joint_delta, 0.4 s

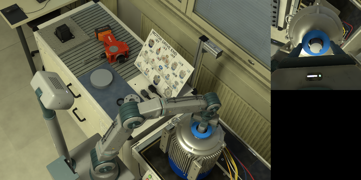R joints 24 16 -3 81 1 83 -59, 504 -218 391, 0 0 -100, 53 -85 0, 99. Torso joints 597. Base. Camera -273 -620 1798, 38 45 -81, 78 -63 2

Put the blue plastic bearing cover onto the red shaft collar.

R500502500537500460500490 B500500500
